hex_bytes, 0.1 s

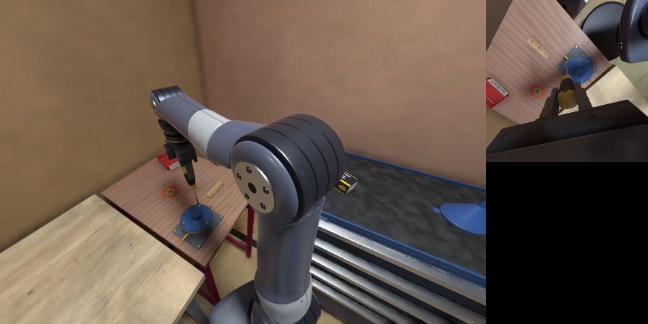R -172 373 400, 0 100 1, 50 1 -86, 31. Base. Camera 612, 0 64 77, 100 0 0

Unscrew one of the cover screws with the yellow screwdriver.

8048068047FE7FEA92CEC800800800
